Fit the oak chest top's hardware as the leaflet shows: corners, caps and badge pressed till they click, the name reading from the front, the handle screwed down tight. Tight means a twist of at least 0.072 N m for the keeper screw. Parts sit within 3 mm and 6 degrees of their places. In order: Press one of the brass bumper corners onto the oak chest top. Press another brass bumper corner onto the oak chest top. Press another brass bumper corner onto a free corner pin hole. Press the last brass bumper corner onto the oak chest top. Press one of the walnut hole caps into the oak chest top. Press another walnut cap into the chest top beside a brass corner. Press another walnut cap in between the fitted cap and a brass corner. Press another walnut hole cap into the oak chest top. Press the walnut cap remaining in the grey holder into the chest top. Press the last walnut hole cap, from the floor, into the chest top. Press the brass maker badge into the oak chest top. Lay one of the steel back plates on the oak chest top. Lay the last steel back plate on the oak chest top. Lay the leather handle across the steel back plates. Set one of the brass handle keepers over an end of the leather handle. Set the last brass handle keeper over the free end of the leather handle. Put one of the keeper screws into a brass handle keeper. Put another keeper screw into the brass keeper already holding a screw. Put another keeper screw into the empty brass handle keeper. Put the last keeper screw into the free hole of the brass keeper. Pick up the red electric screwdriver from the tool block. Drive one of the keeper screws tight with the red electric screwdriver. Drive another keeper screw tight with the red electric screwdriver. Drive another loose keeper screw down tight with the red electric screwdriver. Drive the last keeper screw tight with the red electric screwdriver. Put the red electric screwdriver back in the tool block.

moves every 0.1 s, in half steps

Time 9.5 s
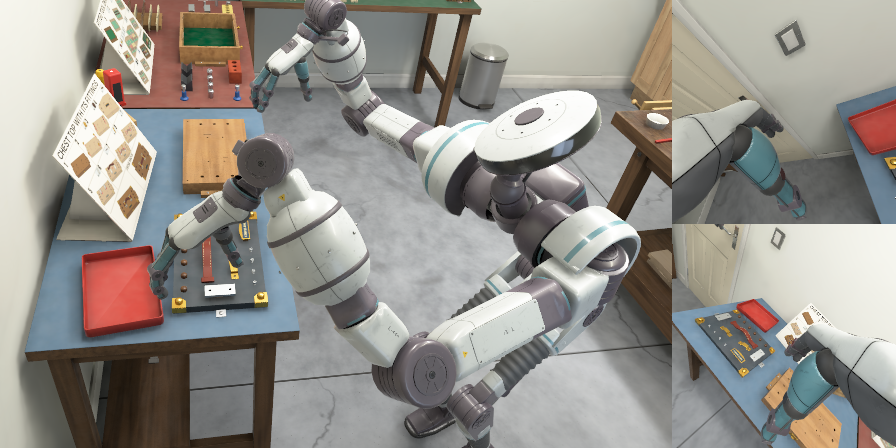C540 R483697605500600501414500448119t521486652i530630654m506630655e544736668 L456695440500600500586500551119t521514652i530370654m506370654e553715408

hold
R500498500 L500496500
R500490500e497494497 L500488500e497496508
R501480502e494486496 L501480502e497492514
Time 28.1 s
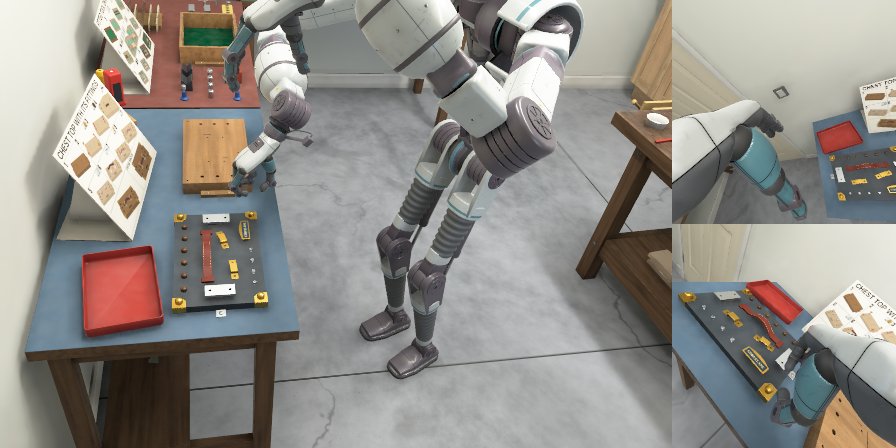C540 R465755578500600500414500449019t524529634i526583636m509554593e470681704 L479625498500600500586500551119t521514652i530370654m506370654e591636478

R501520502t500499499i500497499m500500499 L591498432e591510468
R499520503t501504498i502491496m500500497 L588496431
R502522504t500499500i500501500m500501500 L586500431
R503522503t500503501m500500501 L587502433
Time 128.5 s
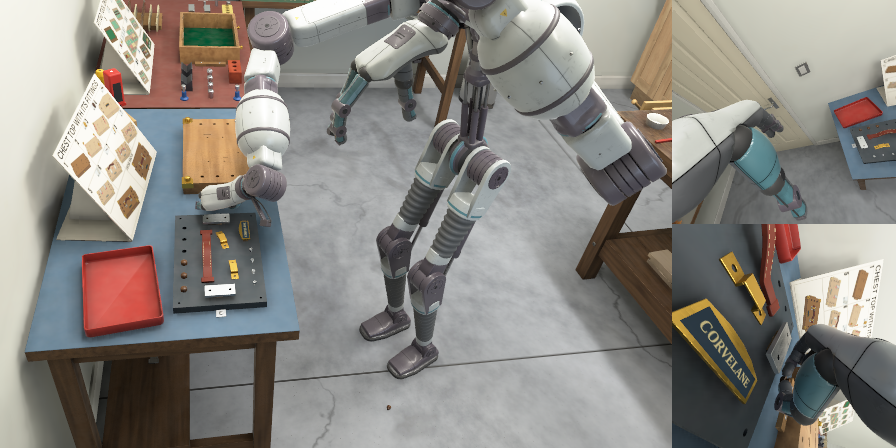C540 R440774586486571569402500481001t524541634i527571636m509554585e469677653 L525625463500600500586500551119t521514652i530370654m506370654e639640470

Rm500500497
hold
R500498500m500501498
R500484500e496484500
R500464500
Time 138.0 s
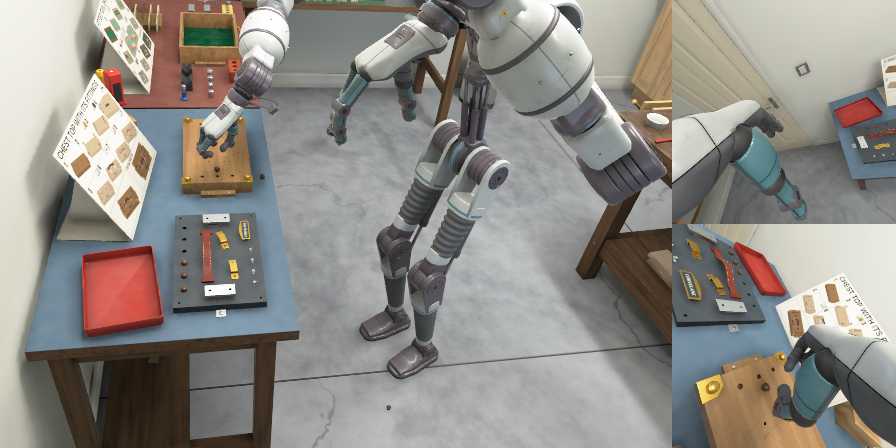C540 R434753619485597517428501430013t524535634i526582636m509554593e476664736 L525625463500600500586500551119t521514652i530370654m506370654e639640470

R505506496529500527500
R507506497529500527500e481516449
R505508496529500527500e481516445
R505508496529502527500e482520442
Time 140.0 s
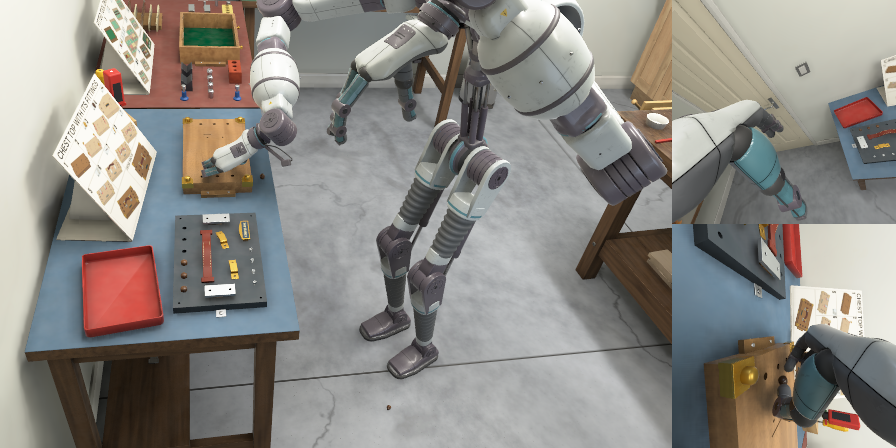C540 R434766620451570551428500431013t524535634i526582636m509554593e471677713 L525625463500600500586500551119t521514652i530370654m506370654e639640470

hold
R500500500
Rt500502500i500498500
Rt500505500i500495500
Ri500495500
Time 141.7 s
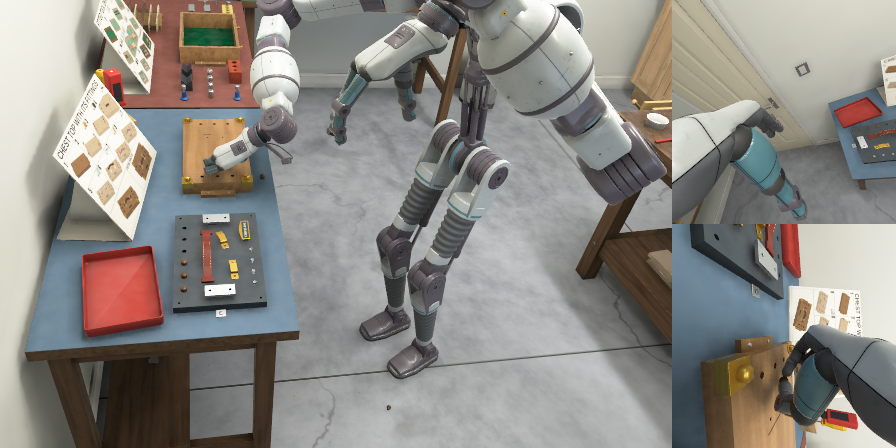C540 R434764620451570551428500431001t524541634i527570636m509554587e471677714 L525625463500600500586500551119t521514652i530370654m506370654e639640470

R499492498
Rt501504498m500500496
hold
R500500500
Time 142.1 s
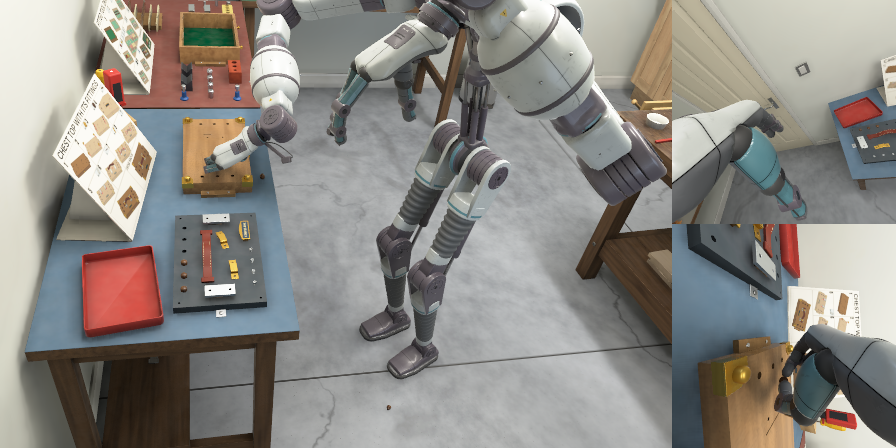C540 R434764620451570551428500431001t524540634i527570636m509554582e471677714 L525625463500600500586500551119t521514652i530370654m506370654e639640470

R500498500m500501498
R500484500
R500468500
R501456497495500498500
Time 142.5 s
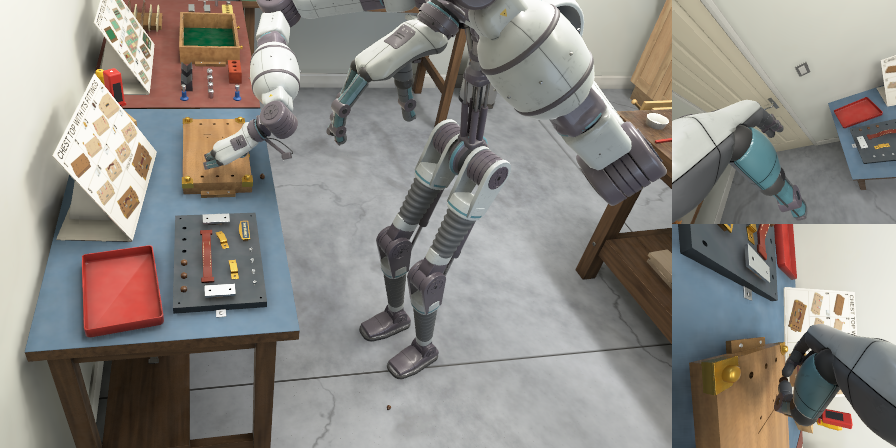C540 R434759619451571551428500430002t524540634i527570636m509555581e471675715 L525625463500600500586500551119t521514652i530370654m506370654e639640470

R501456497490500491500e498470520
R499468498484500483500
R496482500477500477500
R498494501473500472500
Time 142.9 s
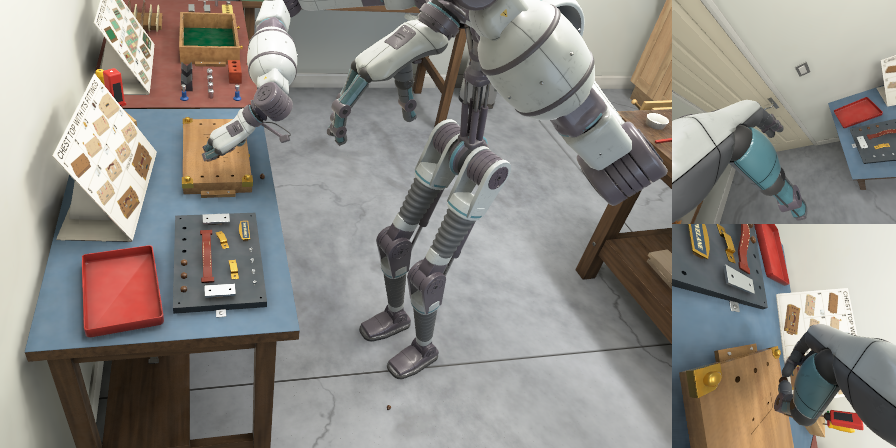C540 R434754619461582541428500431002t524541633i527570636m509555581e471670722 L525625463500600500586500551119t521514652i530370654m506370654e639640470

R496494502473500472500
R496494502473498472500
R496496502473498472500
R496498502471500473500e515480541
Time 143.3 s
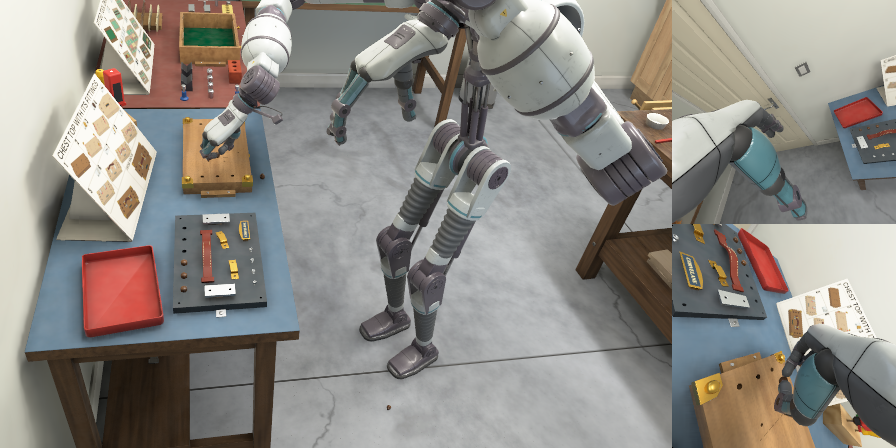C540 R434753618476593526429501430002t524541633i527570636m509555581e474666731 L525625463500600500586500551119t521514652i530370654m506370654e639640470

R496498500471500473500
R496498500471500473500
R496500502473500472500
R498500501473498472500
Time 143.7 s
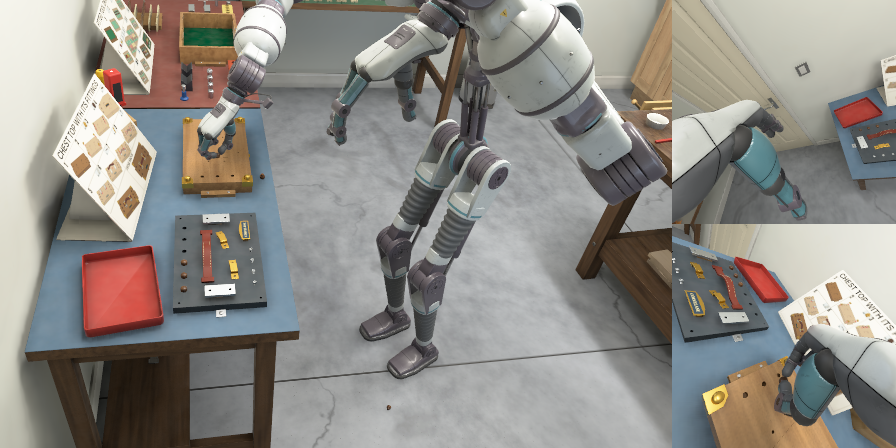C540 R435753617497600505429501430002t524541633i527570636m509555581e477663739 L525625463500600500586500551119t521514652i530370654m506370654e639640470

R496500500471498473500
R496502500471500473500
R496502500471500473500
R496504500471500473500
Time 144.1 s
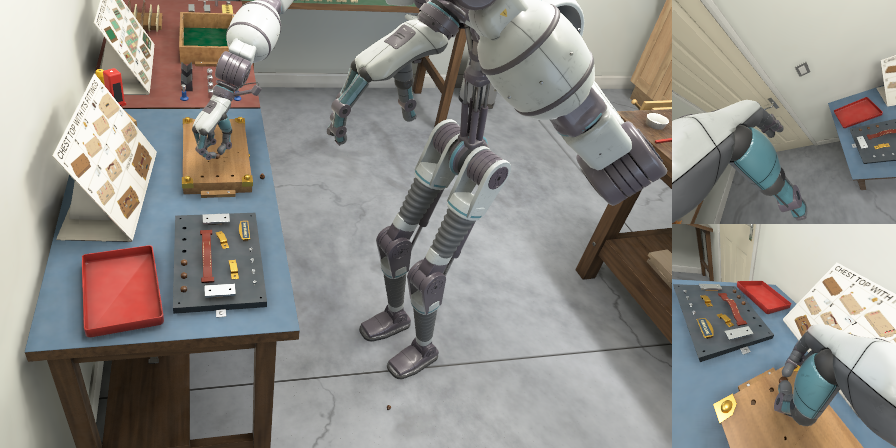C540 R435753616516598485430501429001t524541633i527570636m509555581e480662743 L525625463500600500586500551119t521514652i530370654m506370654e639640470

R496504500473500472500e503492507
R496506502473500472500
R496504500471500473500
R496508502471500473500e516542508
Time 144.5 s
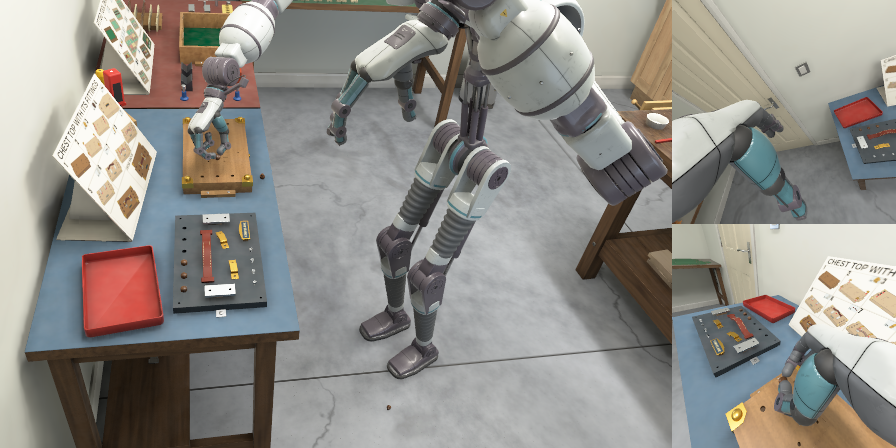C540 R435753615534588467430501429001t524541633i527570636m509555581e481662745 L525625463500600500586500551119t521514652i530370654m506370654e639640470

R496508500472500475500
R498510501474500474500
R497512499474500474500
R499538498482500482500
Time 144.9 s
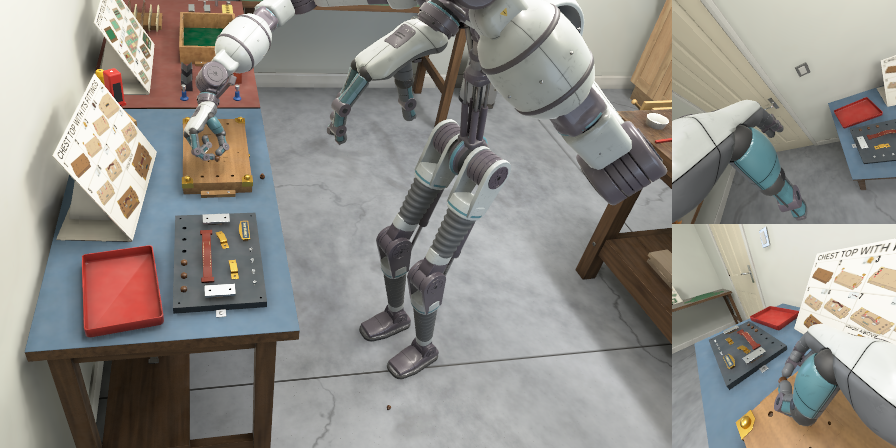C540 R435755614549573453430500428001t524541633i527570636m509555581e485673745 L525625463500600500586500551119t521514652i530370654m506370654e639640470

R502562495490500491500
R502560495
R501542497e503522486
R500520500e500506494
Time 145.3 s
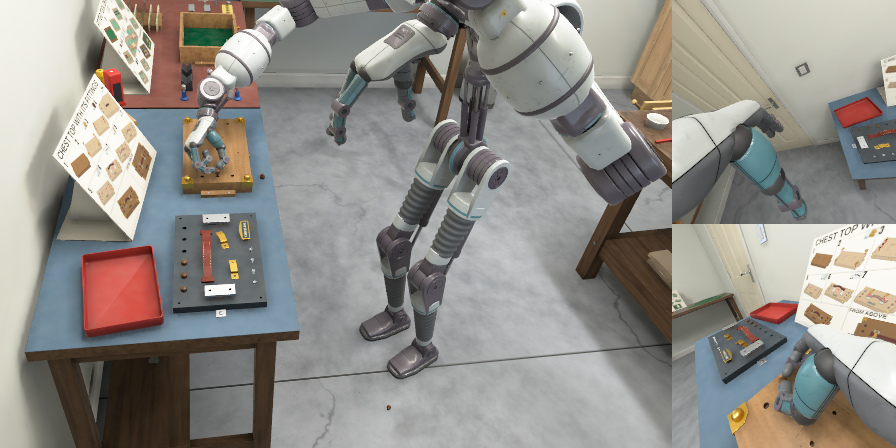C540 R435765613551571451431500428001t524541633i527570636m509555581e486683741 L525625463500600500586500551119t521514652i530370654m506370654e639640470

R501506502500500500500t500502500i501497498m500500501
Rm500500502
Rm500500503
Rm500500503
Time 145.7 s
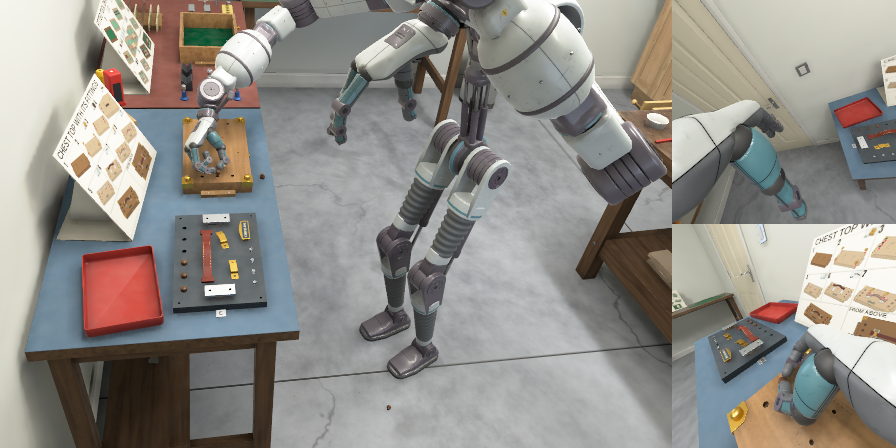C540 R435766613551571451431500428001t524540634i528570635m509555583e486683741 L525625463500600500586500551119t521514652i530370654m506370654e639640470

Rt500503499i500498499
R500500500503500501500
R499500498505500502500
R499498498507500506500
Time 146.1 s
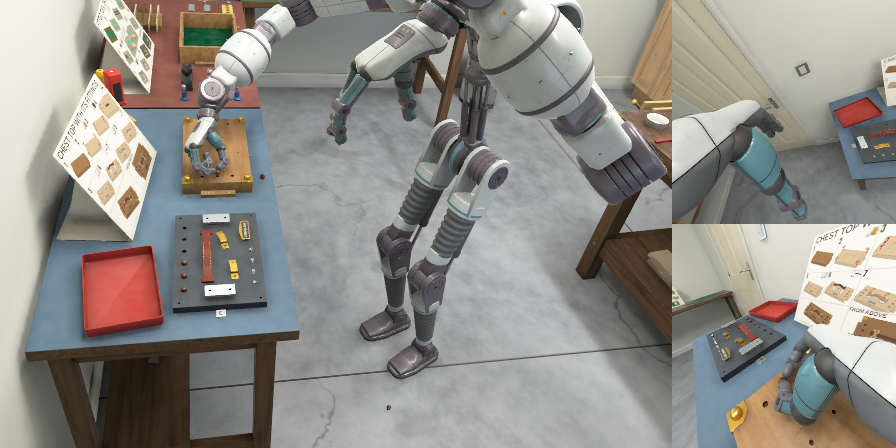C540 R435766613550573453431501428001t524541634i527570636m509555585e486682741 L525625463500600500586500551119t521514652i530370654m506370654e639640470

R497498499509500507500
R497500499509500507500
R499504498
R500508500
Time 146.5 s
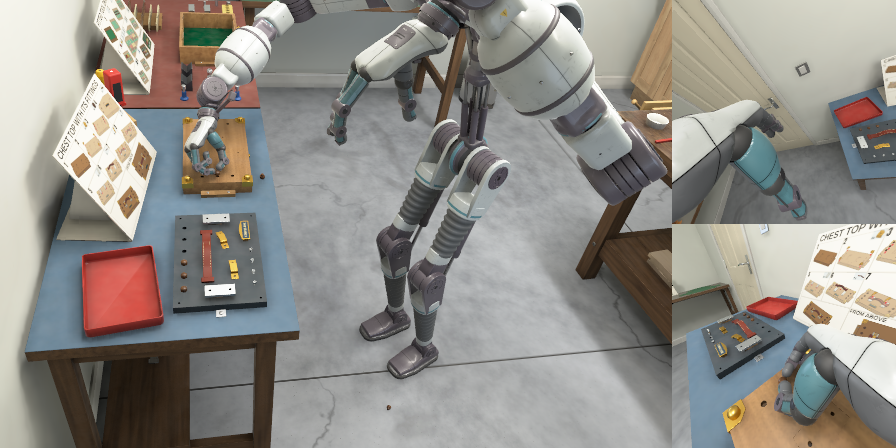C540 R435767613547577456431502428001t524541634i527570636m509555585e484679741 L525625463500600500586500551119t521514652i530370654m506370654e639640470

R500506500
R500504500
hold
hold
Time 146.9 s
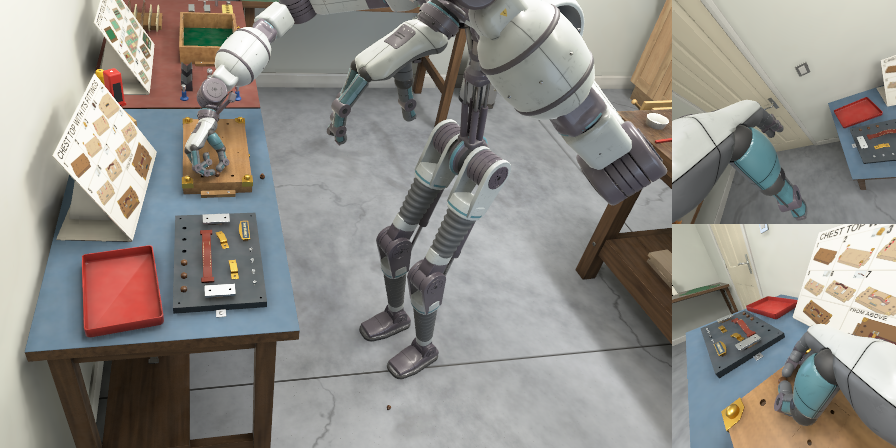C540 R434767613547577456431502428001t524541634i527570636m509555585e484679740 L525625463500600500586500551119t521514652i530370654m506370654e639640470

hold
Rt500502499i500499499
Rt500501500
Rt500499500i500501500
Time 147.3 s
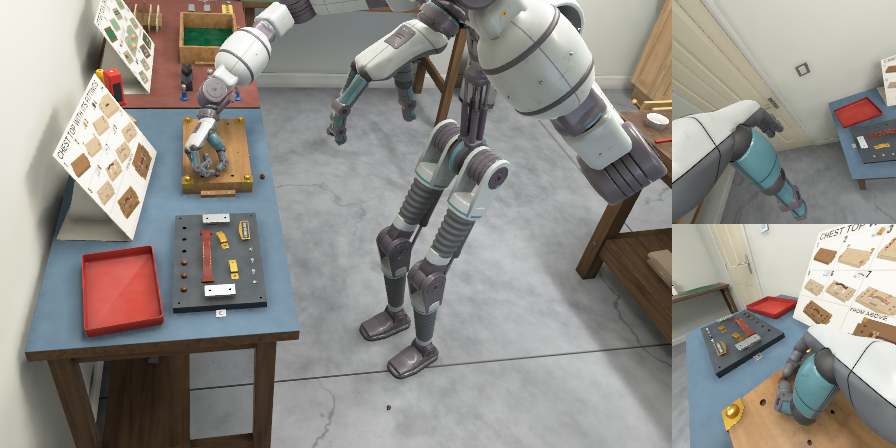C540 R434767613547577456431502428001t524541634i527570635m509555585e484679740 L525625463500600500586500551119t521514652i530370654m506370654e639640470

hold
Rt500498500i500502500
Rt500497500i499506500m500500503
Rt500494499i499509500m500499506
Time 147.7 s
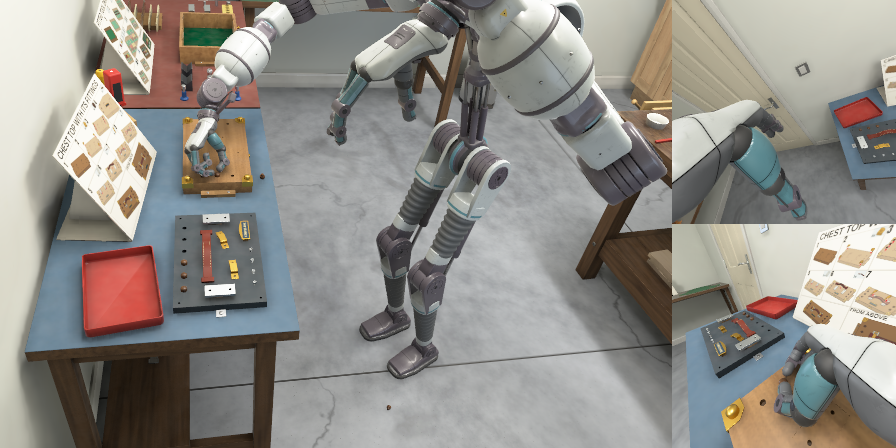C540 R434767613547577456431502428006t524538634i527574635m509555586e484679740 L525625463500600500586500551119t521514652i530370654m506370654e639640470

Rt500494500i499509500m500500506
Rt500497500m500500505
Rt501500500
hold
Rt500501500
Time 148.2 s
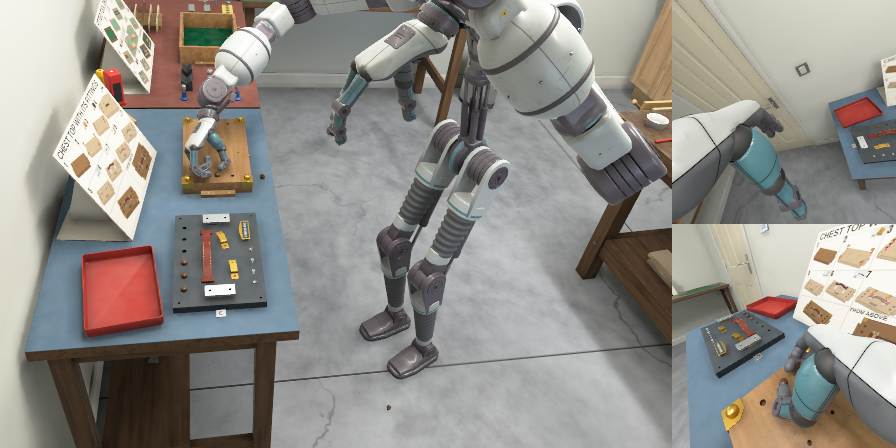C540 R434767613547577456431502428013t525535633i526581635m509554592e484679740 L525625463500600500586500551119t521514652i530370654m506370654e639640470

R500498500
R500492500
R500482500
R500474500
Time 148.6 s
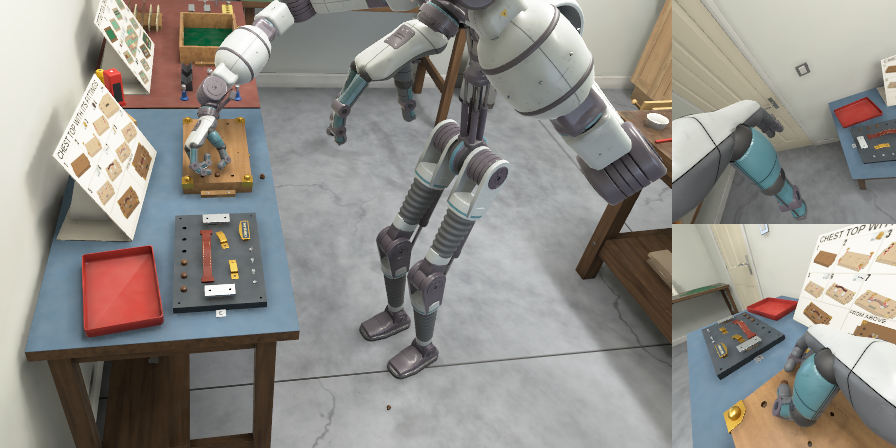C540 R435765613547577456431501428012t524535634i526581635m509554592e484678741 L525625463500600500586500551119t521514652i530370654m506370654e639640470

R500468500
R500456500
R500448500e495466513
R498452501
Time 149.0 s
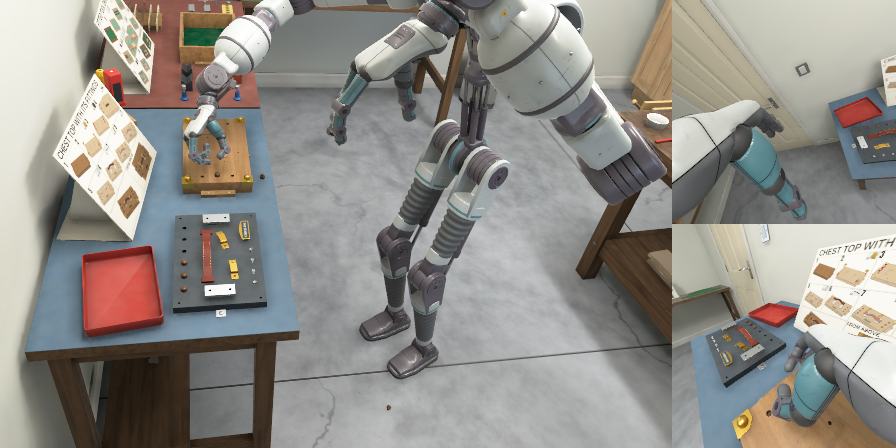C540 R434757613547577456430501428012t524535634i526581635m509554592e484673743 L525625463500600500586500551119t521514652i530370654m506370654e639640470

R500468500
R500486500
R500496500
hold
hold
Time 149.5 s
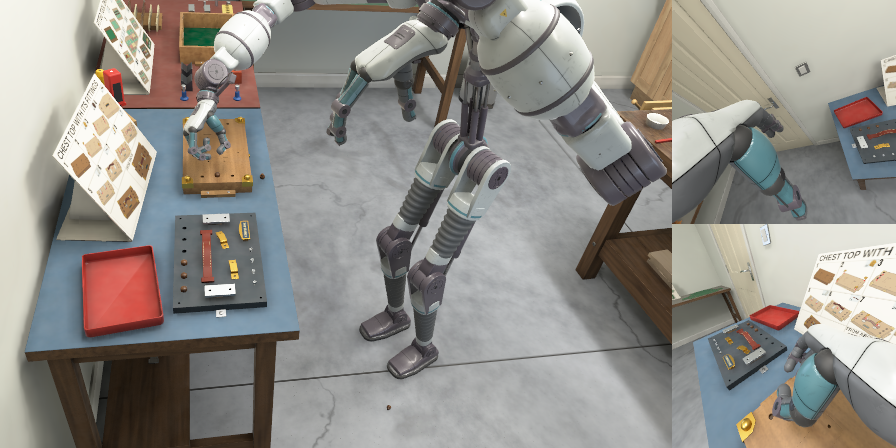C540 R434752613547577456431502428012t524535634i526581635m509554592e483671744 L525625463500600500586500551119t521514652i530370654m506370654e639640470

R500502500503500503500t500501500i500498500
R502504499508502508500t500505499i500495500
R504508498514502514500
R504512498519504520500i501495500
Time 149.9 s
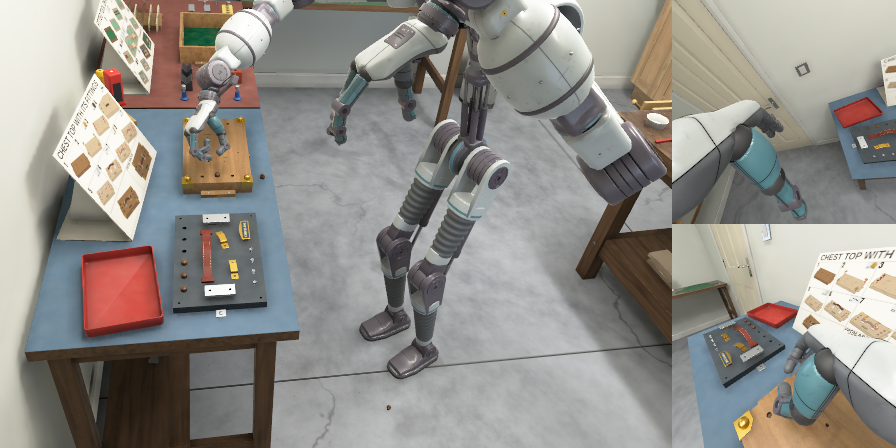C540 R435754614543581460430502429007t524539633i526577635m509554592e482668744 L525625463500600500586500551119t521514652i530370654m506370654e639640470

R503514497523504523500i501495500e478450488
R504514498523502523500i501495500e478454483
R504514498524502522500t500502500i500495500
R506516498525504524500t500503500i500495500
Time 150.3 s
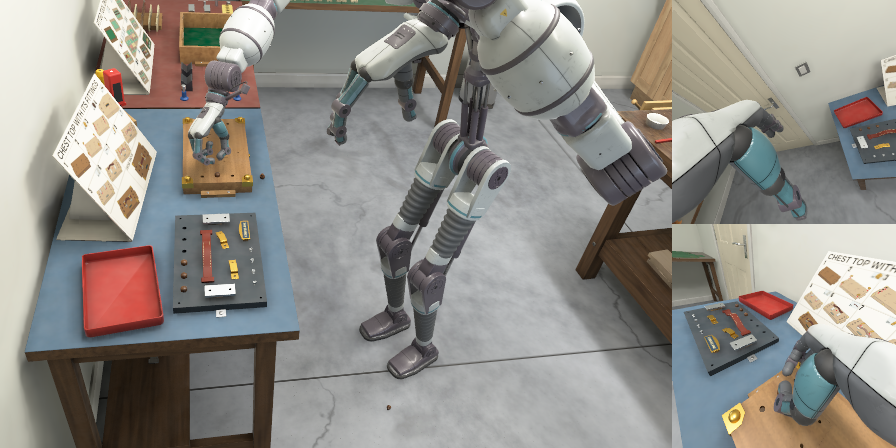C540 R435757614528592473428502431002t524540633i527572635m509554592e478660742 L525625463500600500586500551119t521514652i530370654m506370654e639640470

R506518498525504524500t500504500i500495500
R503516497526504526500t500504500i501495500
R503516497525504524500t500504500
R503516497523504523500t500504500
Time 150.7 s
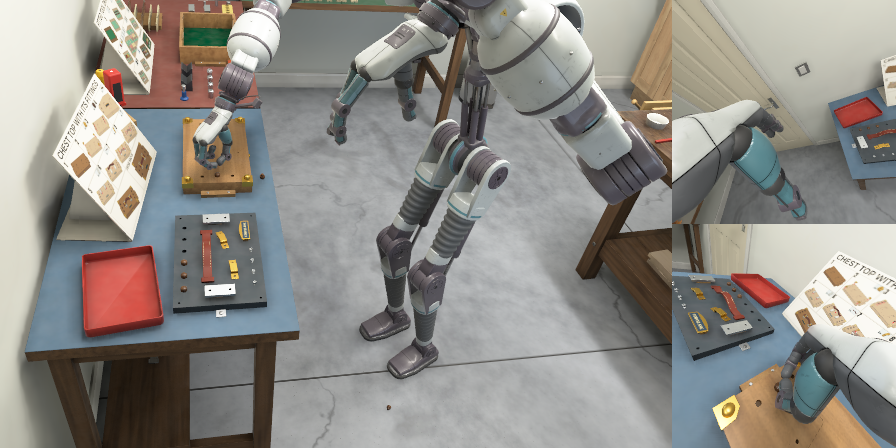C540 R435761614512598488426501433000t524544633i528566636m509554592e477663738 L525625463500600500586500551119t521514652i530370654m506370654e639640470

R503514497518504518500t500504500
R502510499514502514500t500504500
R502506499508500508500t500504500
Rt500501499i500498499
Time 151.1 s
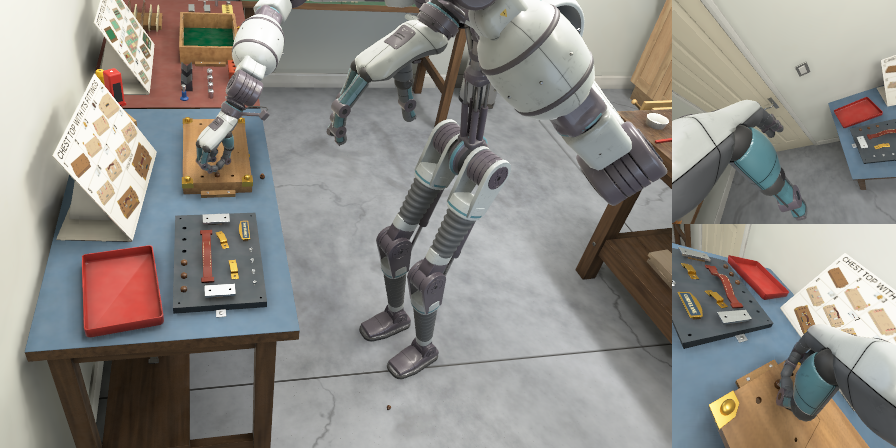C540 R435763614500600500424500434000t524549633i528566636m509554592e476666735 L525625463500600500586500551119t521514652i530370654m506370654e639640470

Rt500501499i500497499m500500497
Rm500499496
hold
R500504500m500500496
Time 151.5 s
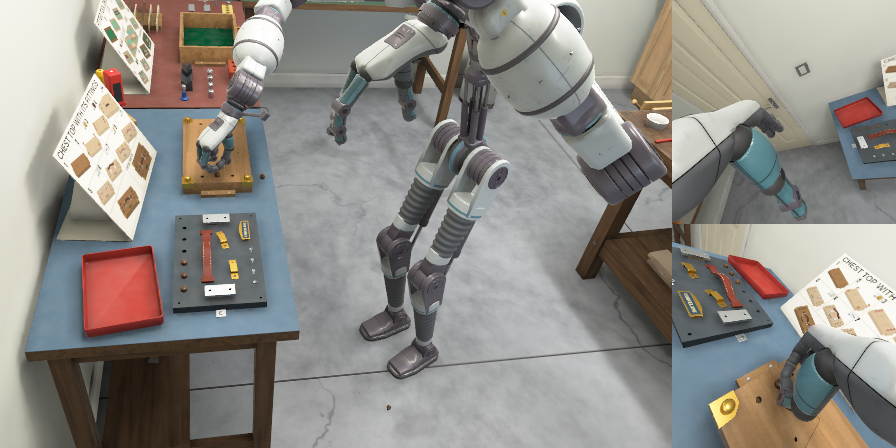C540 R435763614500600500425500434000t524548633i528565636m509554589e476666735 L525625463500600500586500551119t521514652i530370654m506370654e639640470

R501512502e496500495
R501514502e498500494
R500510500m500500499
R499506498
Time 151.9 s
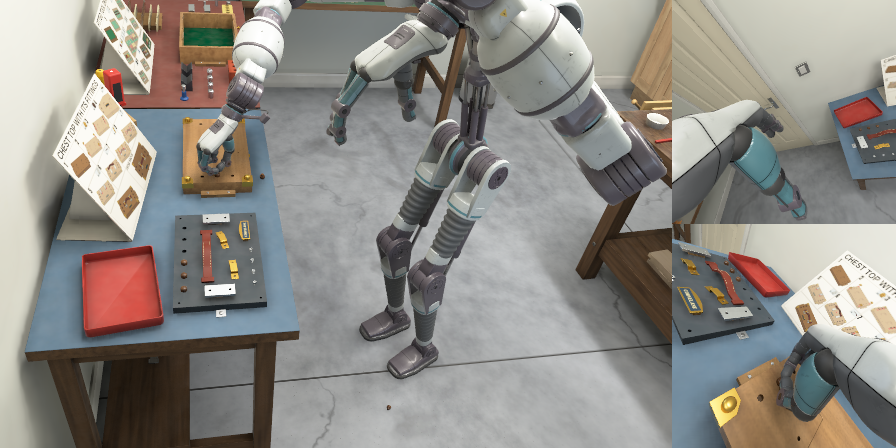C540 R435765614500600500425500434000t524548633i528565636m509554586e476666735 L525624463500600500586500551119t521514652i530370654m506370654e639640470

R503510501
R500508500
R500506500
R500510500
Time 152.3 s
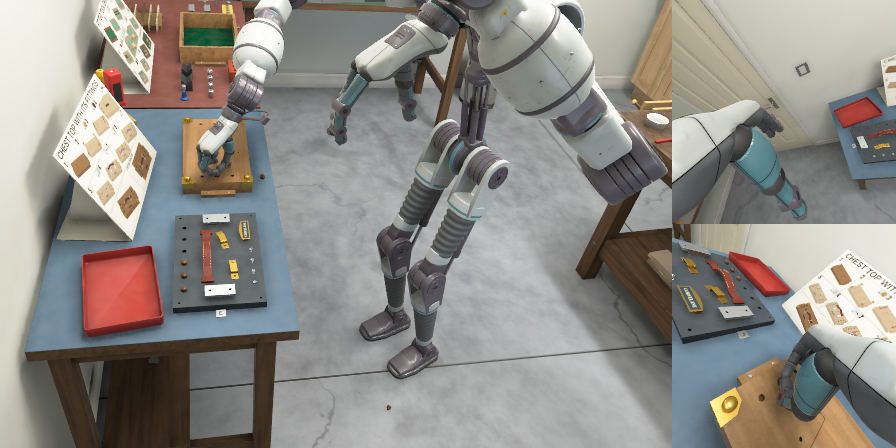C540 R435767614500600500425500434000t524548633i528564635m509554586e476666734 L525625463500600500586500551119t521514652i530370654m506370654e639640470

R500512500t501505498i501496498
Rt501507497i501494497m500501497
Rm500500496
R501502502
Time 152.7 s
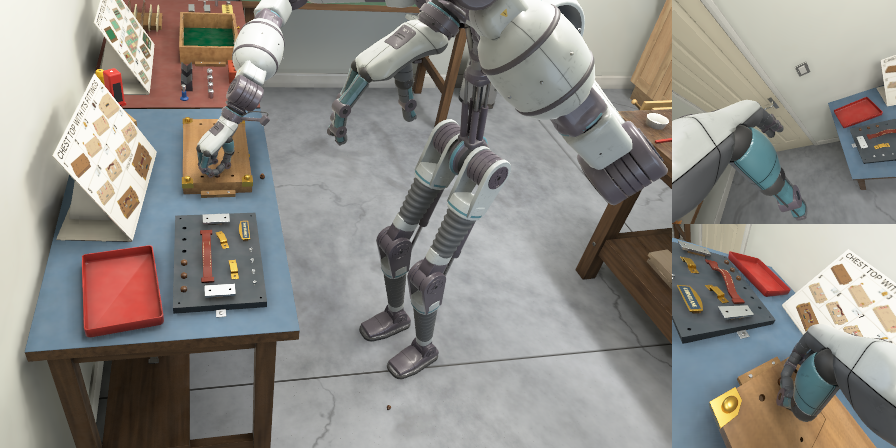C540 R435767614500600500425500434000t524549632i528564634m509555583e476667734 L525625463500600500586500551119t521514652i530370654m506370654e639640470

R501492502m500500496
R500484500
R500476500m500501498
R500482500m500501499
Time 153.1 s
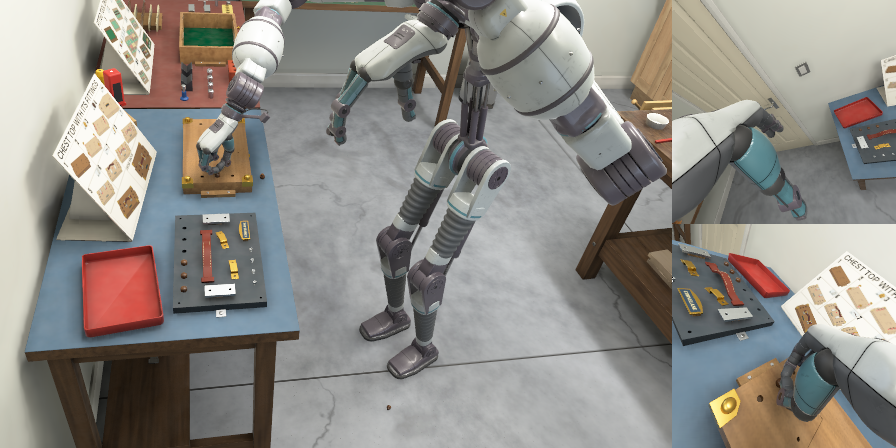C540 R435764614500600500425500434000t524549633i528564635m509555580e476666735 L525625463500600500586500551119t521514652i530370654m506370654e639640470

R500492500m500501499
hold
hold
R498498501
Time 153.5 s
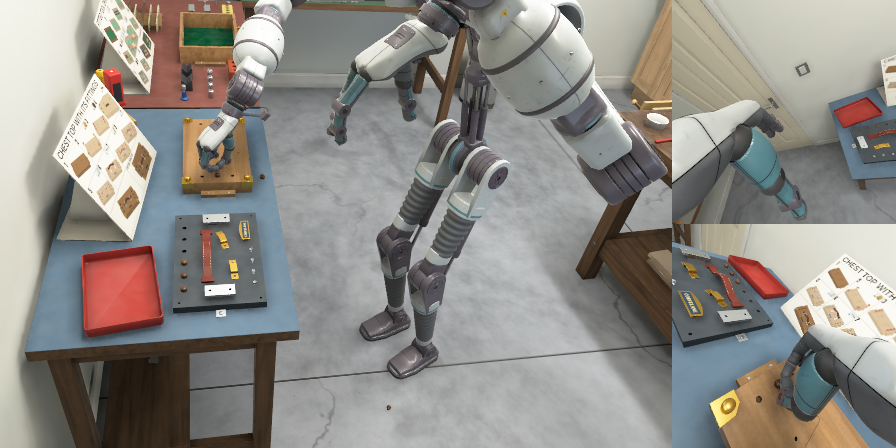C540 R435763614500600500425500434000t524549633i528564635m509556579e476665735 L525625463500600500586500551119t521514652i530370654m506370654e639640470

R500484500t501504498i500497498m500499501
R503468501t501496500i500507500m500499506
R514456507501496502500t500488501i498516501m500499511
R526454511502492504500t500485502i498517500m499501509e506472524
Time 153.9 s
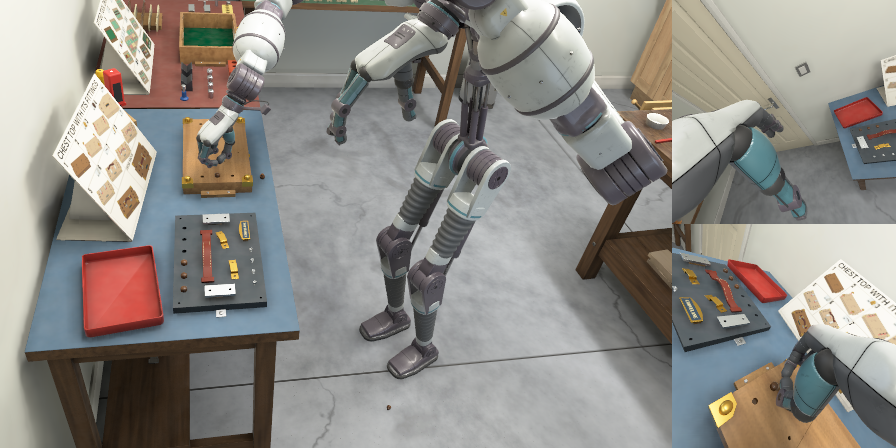C540 R435759614500600500425500434000t524547633i528567635m509555582e477663738 L525625463500600500586500551119t521514652i530370654m506370654e639640470

R531466511502482506500t500489500m499500508
R529484512503470507500i499505500
R534498514506466508500t500499499m500499503
R540500518504466509500
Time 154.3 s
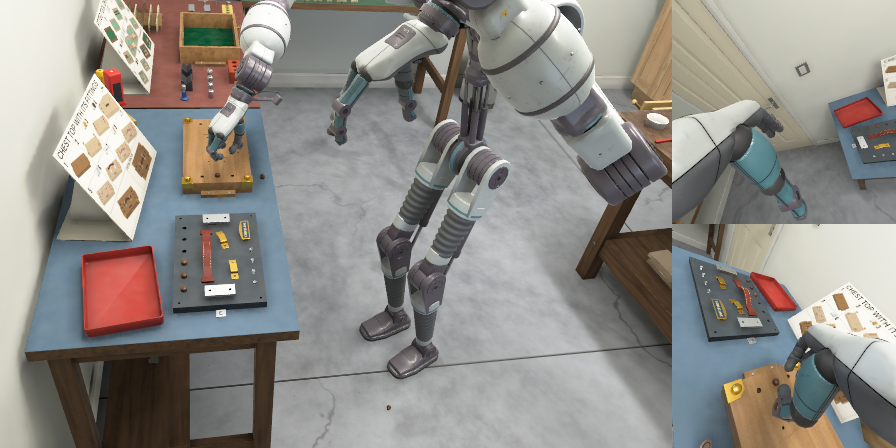C540 R443753617493600502439497421013t524534633i526582635m508555592e479658743 L525625463500600500586500551119t521514652i530370654m506370654e639640470

R544500518504466509500
R546500522504466509500
R545500520504466509500
R545502520504466509500
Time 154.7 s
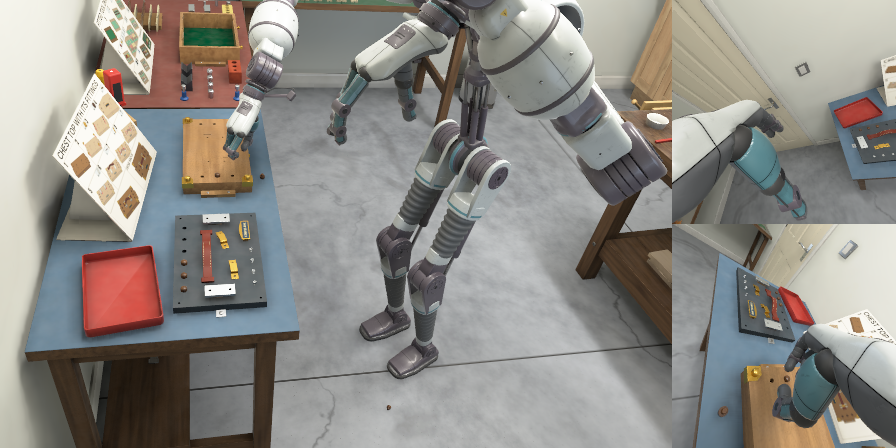C540 R451753621486599502458496409013t524535633i526582635m508554593e482656749 L525625463500600500586500551119t521514652i530370654m506370654e639640470

R544502518505464507500
R543500519505466507500t500501500
R543500519504466509500e510478518
R541508520504466509500
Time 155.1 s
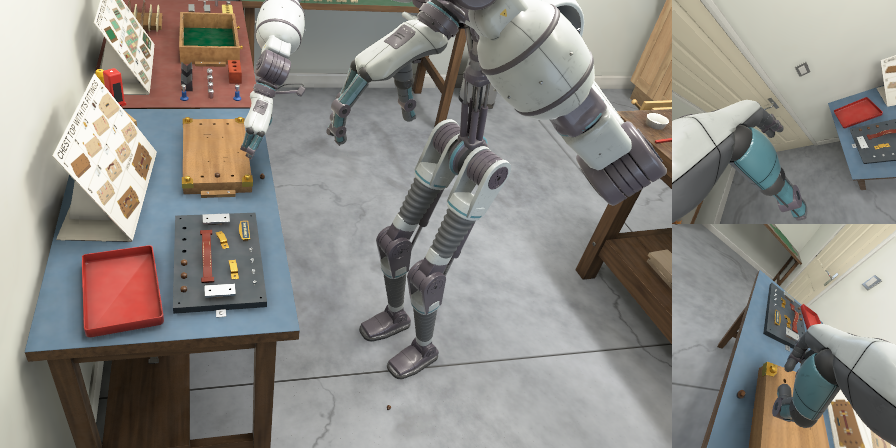C540 R461753625478598500486497401013t524535633i526582635m508554593e485653754 L525625463500600500586500551119t521514652i530370654m506370654e639640470

R535524516503472507500
R529546512503480503500
R516568508503490501500
R503576503500496500500
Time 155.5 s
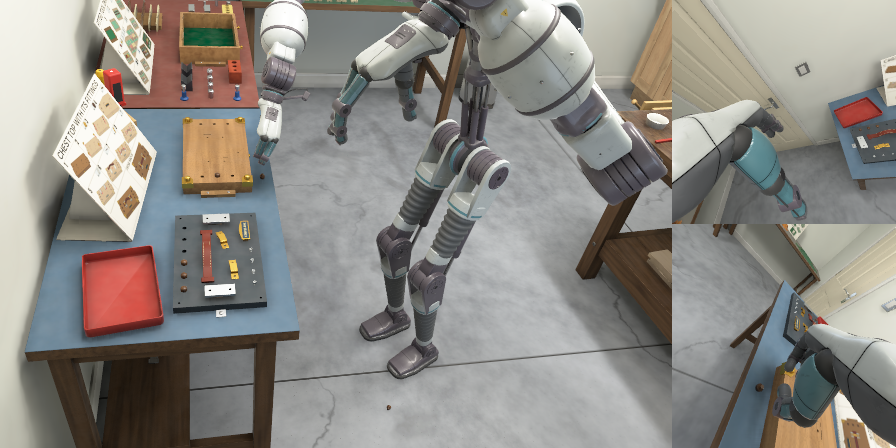C540 R467761628474597499501499400012t524535633i526582635m508554593e485654754 L525625463500600500586500551119t521514652i530370654m506370654e639640470

R500564500
R500540500
R500518500
hold
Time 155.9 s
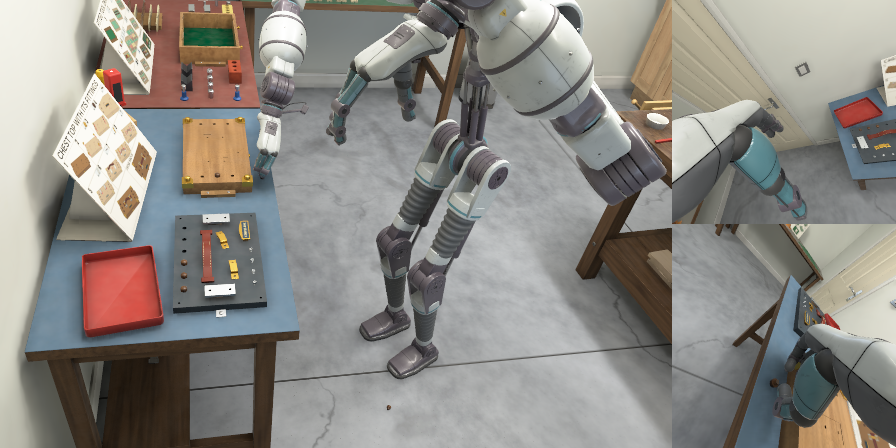C540 R467771628474597498502499400012t524535633i526582635m508554593e484659751 L525625463500600500586500551119t521514652i530370654m506370654e639640470

hold
hold
R500512500503500503500
R501524497506500504500
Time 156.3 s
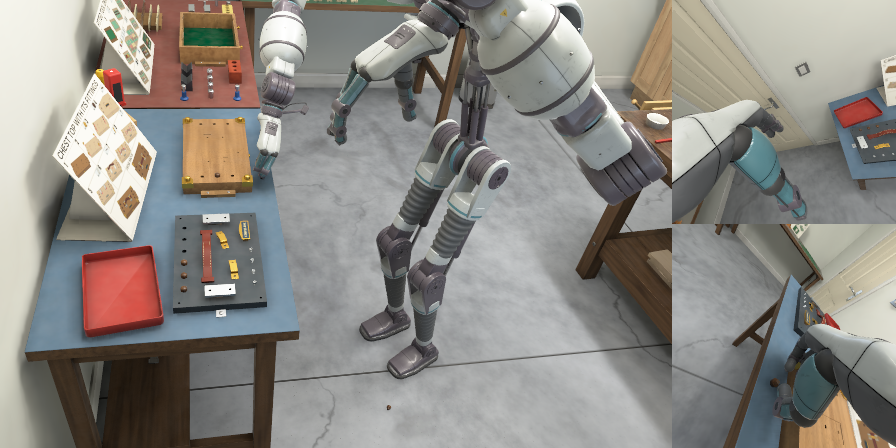C540 R467771628474597498502499400012t524535633i526582635m508554593e484660751 L525625463500600500586500551119t521514652i530370654m506370654e639640470

R501526497
R499518498503500501500
R500514500
R503512501501500502500
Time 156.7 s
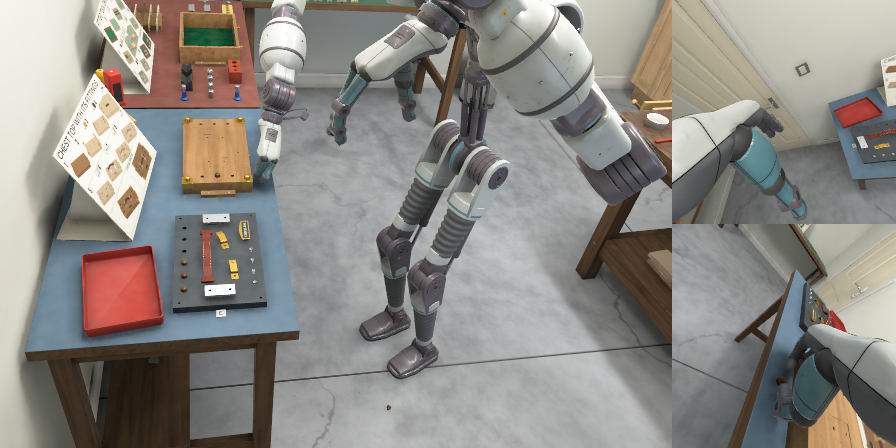C540 R467776628472596501502502400012t524535633i526582635m508554593e483663749 L525625463500600500586500551119t521514652i530370654m506370654e639640470

hold
hold
hold
Ri500499500
Rt500504500i500496500
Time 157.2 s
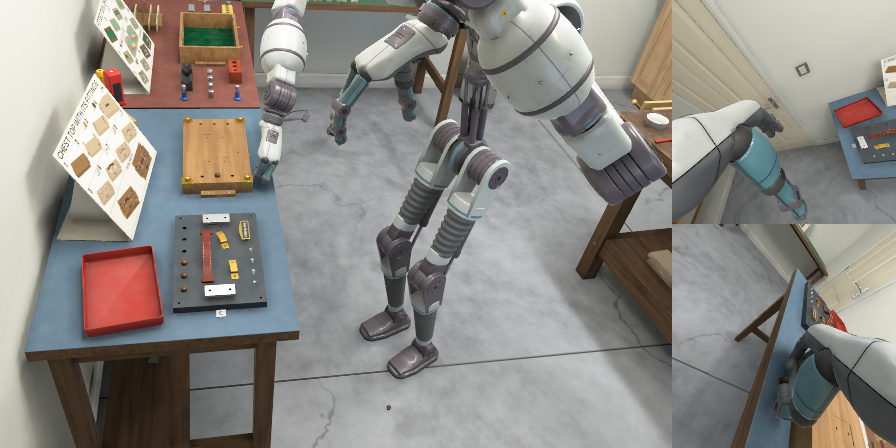C540 R467777628472596502502502400012t524535633i526582635m508554593e484663749 L525625463500600500586500551119t521514652i530370654m506370654e639640470

hold
Ri500496500
Ri500495500
Rt500501500
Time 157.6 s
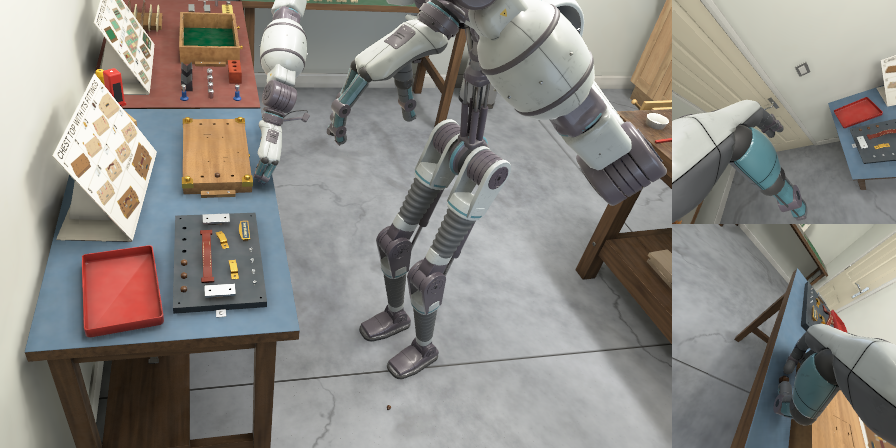C540 R467777628472596502502502400005t524539633i526576636m508554593e484663749 L525625463500600500586500551119t521514652i530370654m506370654e639640470

Rt500501500i500495500
Rt500503500i500495500
Rt500504500
Rt500504500i500495500
